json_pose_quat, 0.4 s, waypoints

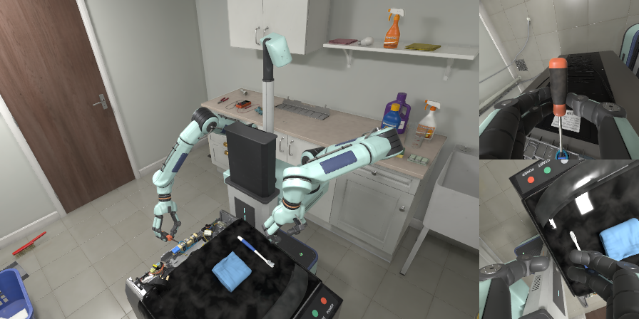R -387 -348 1091, 0 16 -99, -87 49 8, 31, tips 0 -28 159, 15 26 160, -15 25 160. L -586 190 868, -35 -33 -88, 94 -11 -33, 20, tips 0 22 176, 15 -21 178, -15 -20 178. Camera -961 -733 1869, 59 60 -54, 69 -73 -6
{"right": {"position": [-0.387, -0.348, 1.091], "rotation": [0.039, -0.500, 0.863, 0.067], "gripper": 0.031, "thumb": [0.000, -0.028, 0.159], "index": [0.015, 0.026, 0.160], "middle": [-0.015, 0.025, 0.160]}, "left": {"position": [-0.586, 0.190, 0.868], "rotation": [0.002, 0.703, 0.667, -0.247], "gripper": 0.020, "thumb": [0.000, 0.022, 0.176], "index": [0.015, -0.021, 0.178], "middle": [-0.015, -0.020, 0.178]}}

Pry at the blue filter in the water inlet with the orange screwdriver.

{"right": {"gripper": 0.030, "thumb": [0.000, -0.027, 0.159]}, "left": {"position": [-0.585, 0.190, 0.868], "gripper": 0.005, "thumb": [0.000, 0.003, 0.168], "index": [0.015, -0.004, 0.172], "middle": [-0.015, -0.007, 0.173]}}
